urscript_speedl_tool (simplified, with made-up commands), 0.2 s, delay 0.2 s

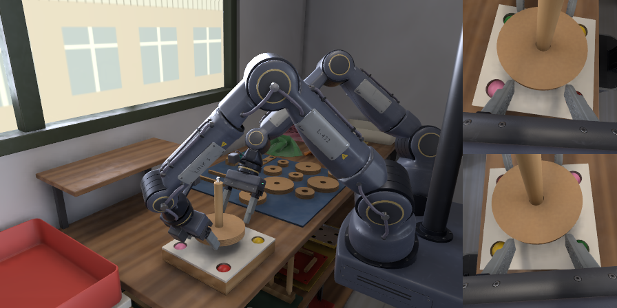R 6 495 877, -32 82 -47, -82 0 57, 74. L -76 495 756, 32 82 47, 83 -1 -56, 74. Base. Camera 591, 0 34 94, 100 0 0

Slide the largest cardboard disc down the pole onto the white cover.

right: speedl(in_tool([-0.020, -0.003, 0.027, 0.00, 0.00, 0.00]), a=5)
right: rq_move(83)
left: speedl(in_tool([-0.022, -0.003, 0.026, 0.00, 0.00, 0.00]), a=5)
left: rq_move(84)
set_base([0.000, 0.000, 0.00])
